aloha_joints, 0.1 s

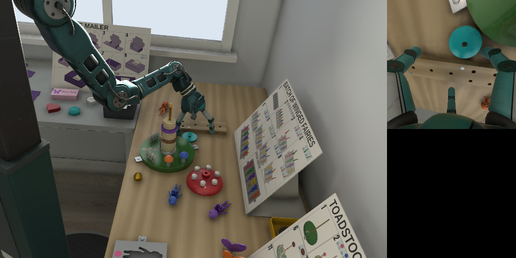R joints 14 23 74 -43 -77 -98, 535 -201 30, 18 -10 -98, 0 99 -10, 129, tips 0 -73 153, 63 36 152, -63 36 152. Torso joints 680. Base. Camera -464 -637 785, 75 33 -58, 46 -88 10
[0.253, 0.397, 1.287, -0.746, -1.340, -1.718, 0.87, 0.000, -0.073, 0.153, 0.063, 0.036, 0.152, -0.063, 0.036, 0.152, 0.680, 0.000, 0.000, 0.000]

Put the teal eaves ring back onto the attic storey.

[0.284, 0.422, 1.248, -0.739, -1.308, -1.732, 0.87, 0.000, -0.073, 0.152, 0.063, 0.036, 0.152, -0.062, 0.036, 0.152, 0.680, 0.000, 0.000, 0.000]
